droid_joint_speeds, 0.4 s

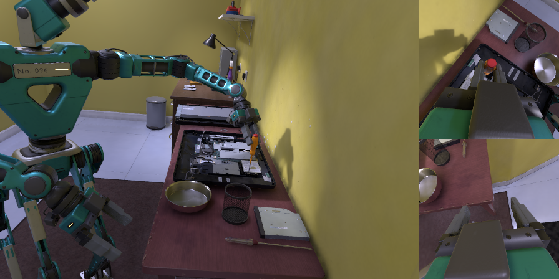R joints 84 30 -110 86 -111 20 -154, 582 -27 86, 48 57 -67, 72 -69 -6, 94. L joints 81 83 -93 74 123 -42 -46, 526 543 164, 66 -24 -71, -34 -94 0, 24. Torso joints 132. Camera 1057 -265 549, -63 68 -38, 71 70 8

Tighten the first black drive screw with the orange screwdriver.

[0.00, 0.00, 0.00, 0.00, 0.00, 0.00, 0.00, 0.00, 0.11, 0.11, -0.09, 0.54, -1.53, 0.31, 2.10, 1.00, 0.000]
